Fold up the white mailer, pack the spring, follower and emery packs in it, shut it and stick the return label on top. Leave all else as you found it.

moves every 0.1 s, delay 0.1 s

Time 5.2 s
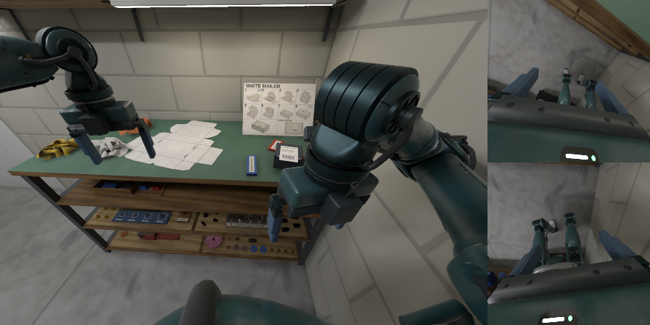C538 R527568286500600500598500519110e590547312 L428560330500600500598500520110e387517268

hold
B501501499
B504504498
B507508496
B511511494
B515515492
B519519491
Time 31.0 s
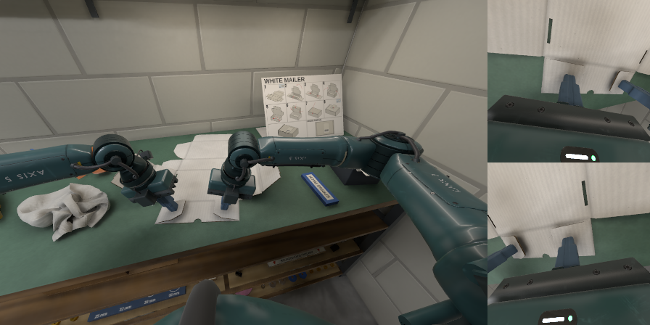C538 R486599323474596509597526503000e576550317 L450599323526596511596474503000e380537267

R510496500501501499500 L489495500502500501500
R520488501503501497500 L479487500503499503500
R519476502506501494500 L481476500505499507500
R514468501507501491500e495471502 L487469500506499510500e499490496
R512467501508501489500 L488468501508498511500e501477495
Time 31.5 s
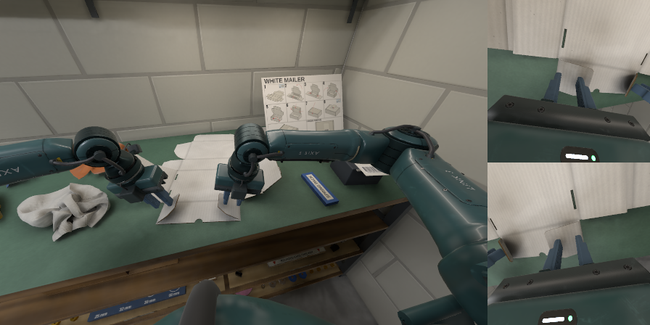C538 R492592323480597516598520503031e579546317 L443592323519597517598481502033e378534263

R512471501509501488500 L487472501509498512500e501474494
R510482501509501490500 L489482500509499510500
R507494501509501493496 L493495500508500508496
R503506499509500495500 L496507499508500506500
R501514497508500497488 L500514497507500503488
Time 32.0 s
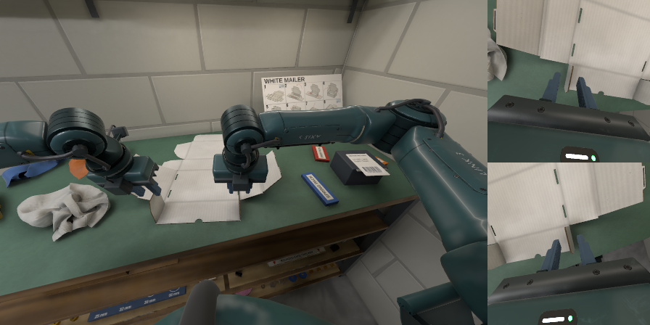C538 R498583324497595532600502503030e574534318 L438583323501594533600498503030e378527260

R500516500 L500516499504500501500
R500514503 L500513503
R500508503500500500500 L501507503
hold
L500500500
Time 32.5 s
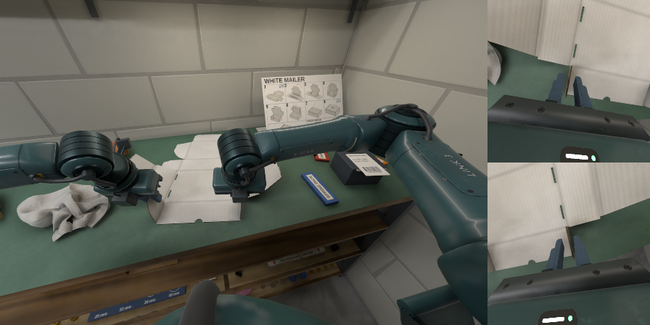C538 R497589324499593537600500503020e572536318 L438589323499593538600500503020e377529260

R500500500500500500480 L500500500500500500480
hold
hold
hold
hold
hold
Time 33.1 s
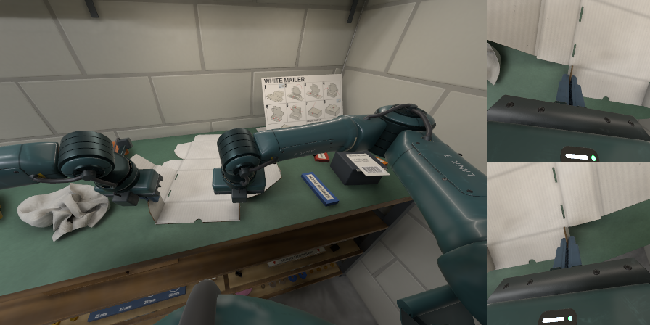C538 R497589324498593537600500504002e572537318 L438589323499593538600499503002e377529260

hold
hold
R506495503492499499504 L502496500492499501504
R511491505484498498500 L507492499483497500500
R518493507478496497500 L514492496478495500500
R522496506476494496500 L519496491475494500500
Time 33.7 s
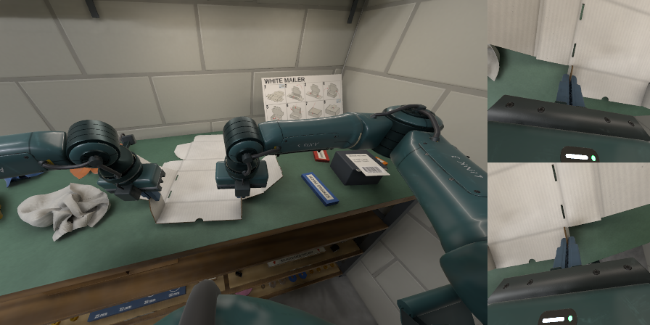C538 R499587325497596526600501506002e576537318 L440587323500596527600499505002e380528264

R523497506473493496500 L521498490473494499500
R522499507472493495500 L520499492471494497500
R517504509471495494500 L514504497470495496500
R511508511472496493500 L508507502472497496500
R505509513483497495500e480497505 L502509508483499498500e516510514
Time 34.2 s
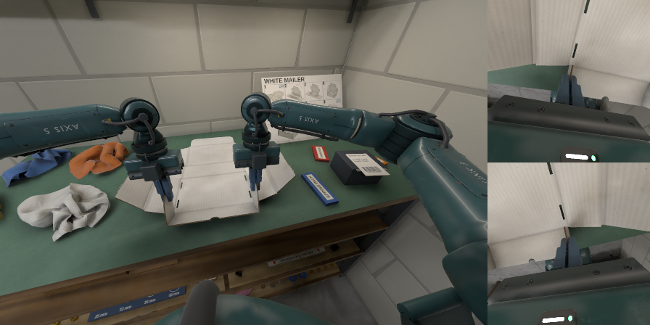C538 R508586329502598478599502517002e579541317 L451586320505598478598499518002e394528280

R501509514495499497500e487492503 L498509512e513504510
R500512516502500498500 L496511516502501501500
R499516519504500499500 L495515519504501502500
R499520522506500500504 L494519522506500502500
R499521521506499500500 L494520520506501502504
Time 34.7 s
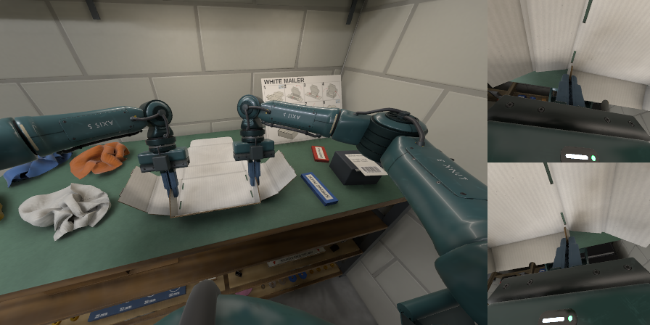C538 R508589336506593464598501518003e571540319 L451589326508593465598499520003e402532287

R499522519507498499500 L495521519506502502500
R499521518507499500500 L495520517506502501500
R501515512505499500504 L496514511505501501500
R502509506503499500504
hold
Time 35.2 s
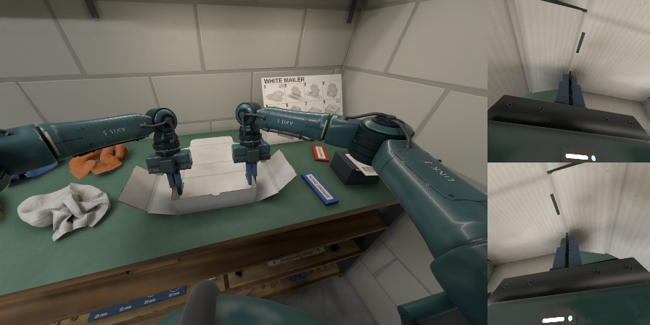C538 R507596344505596471598500518003e568542320 L449596334506596471598500520003e405535288

L498504502
hold
hold
R502501502501499500512 L498500502501500500512
R502496502 L498495502
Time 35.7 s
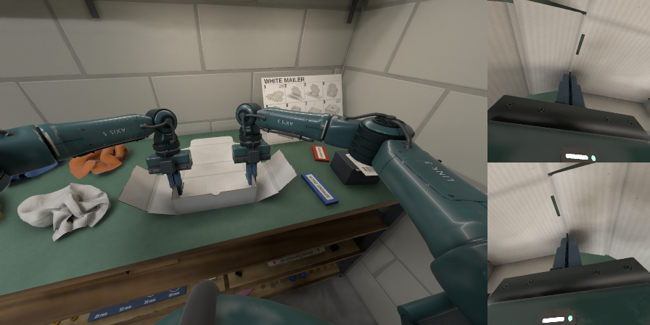C538 R507596344505596472598500518007e568542320 L449596334506596472598500519003e405535288

R499482502 L499482502
R499471503 L499471503
R498468506 L499469507
R498474511501500500495 L497474510501501501495
R501485522506499499500 L491485519505501503500
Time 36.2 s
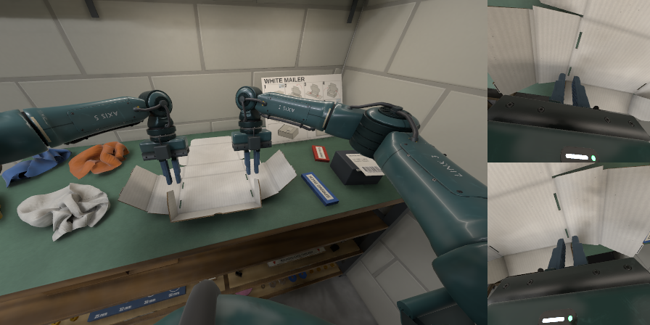C538 R507585346505596473598500519014e567538319 L448585337506596473598500519014e405530288

R504495533511499498497 L484496529509500506496
R508501545517498497500 L475502538514500510500e509492503
R512502553521498496497 L469501543518501512497
R516500550519498496500 L468500539517501510500
R517502541514498497500 L469502530513500508500
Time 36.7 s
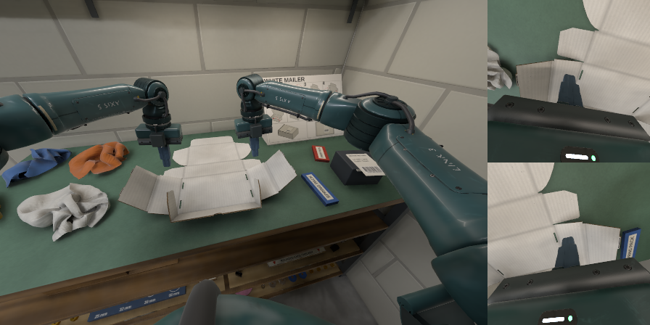C538 R511583368510599499597490520000e563533320 L436582354490599495598510519000e410526289

R519510527508499499500 L471510517
R521519516 L475519506
R520524510501500500500 L479524501501500500500
R516524507 L483524500
R509515503 L490516500
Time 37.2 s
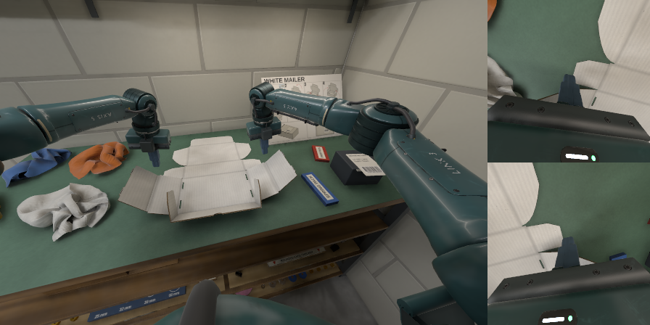C538 R521591380512599509597486520000e566536319 L423590361485599504597514520000e406530288

R503505501
hold
hold
R498507501 L501507502
R497514502500501500500 L501514503500501500500
R497517501 L501518503
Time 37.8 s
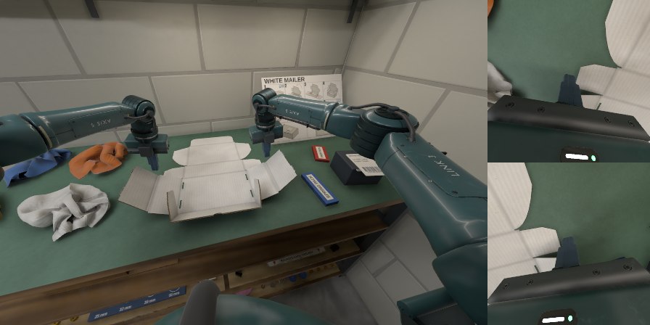C538 R523594380512599509597486520000e567538320 L421594361485599504597514520000e405532288

R498515500 L501515502
R499513500 L501513500
R500512500 L501511500
R500507500 L501507500
L500504500
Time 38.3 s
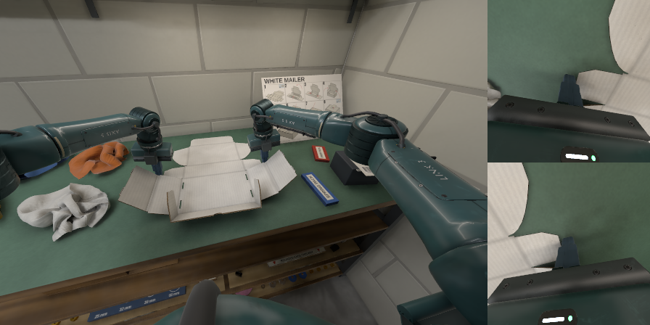C538 R522602381512599509597486519000e566542320 L422602362485599504597514519000e406536289

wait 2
R498502500 L502503500
R496502499 L505502501
R494502499 L507501501
R492502499 L507501502
R494501499 L504500501
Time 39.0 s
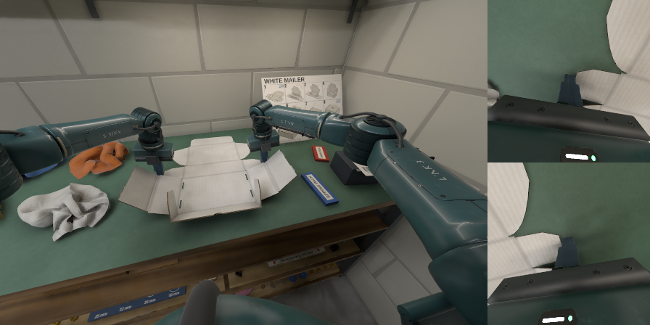C538 R521602381513599509597486519000e565542320 L423602362485599504597514519000e407536290

R496499499 L502498501
R496495499 L502494501
R496490499 L502490500
R494485498 L504485500
R492482498 L507481501
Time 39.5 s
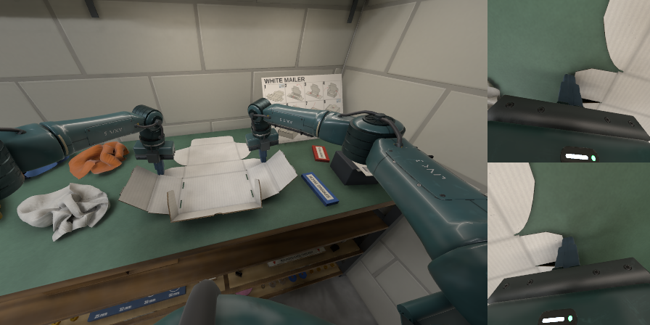C538 R520600380513599509597486519000e564541320 L423599362485599504597514519000e408535290

R489480498 L511479502
R486479497500499503500 L513480503501500497500
R483481496499499505500 L515482503501500495500
R486487497499500506500 L514487503501500494500
R501500500499500503500 L499499500501500497500
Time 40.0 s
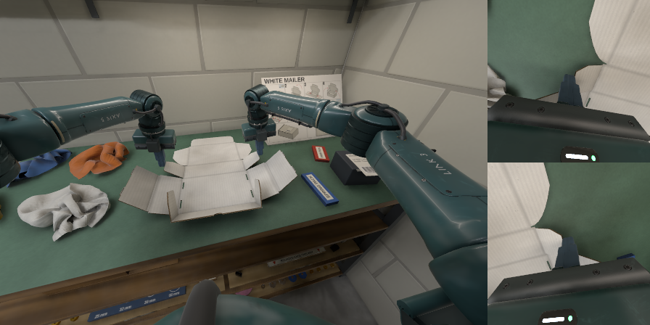C538 R515590380510599509597489519000e562537320 L428589363488599505597511520000e410531290

R516512503500499499500 L483512497500500501500
R521524504 L478524496
R516529503 L484530497500500501500
R509526502 L492526498
R501516501 L499516500
